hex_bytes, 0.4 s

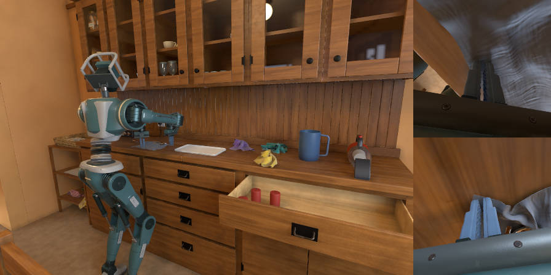R -297 401 1785, -1 100 0, -53 0 -85, 6. L -513 401 1719, 0 100 0, 96 0 27, 6. Base. Camera 599, -1 20 98, 100 3 0

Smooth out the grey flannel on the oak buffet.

8456F07FF800800800EDA80B7FD80C800800800ED2800800800
